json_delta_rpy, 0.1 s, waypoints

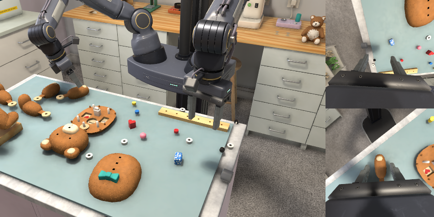R 455 -234 83, -34 15 -93, 42 91 0, 58. L 558 360 184, 0 0 -100, -11 -99 0, 63. Base. Camera 1127 583 625, -71 -43 -56, -52 85 0

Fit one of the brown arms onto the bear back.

{"right": {"position": {"x": 1.0, "y": 0.1, "z": -26.5}}, "left": {"position": {"x": 0.4, "y": 0.5, "z": 0.2}}, "base": {"forward": -0.1, "left": -0.5, "turn_left": 0.0}}
